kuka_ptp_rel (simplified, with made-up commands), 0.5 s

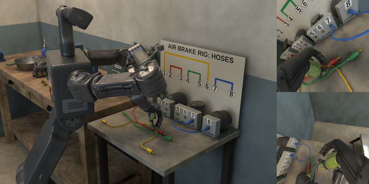R joints 111 52 -88 135 -94 102 -7, 395 -178 290, 38 44 -81, 18 -90 -40, 16, tips 15 31 124, 24 62 126, 6 62 125, -10 40 66, -21 39 60. L joints 89 4 -117 101 -126 87 -47, 442 -6 36, 0 0 -100, -90 -44 0, 16, tips 15 -31 124, 23 -62 126, 6 -62 125, -10 -40 66, -21 -39 59. Torso joints 462. Base. Camera -144 -1429 816, 31 88 -36, 94 -33 -1

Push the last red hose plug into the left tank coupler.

R: PTP_REL {A1 0.00, A2 0.06, A3 0.01, A4 0.03, A5 0.00, A6 -0.01, A7 -0.02}
R: GRIP(16.1)
L: PTP_REL {A1 -2.19, A2 -0.48, A3 -1.59, A4 -2.06, A5 -1.62, A6 -1.12, A7 0.94}
L: GRIP(15.9)
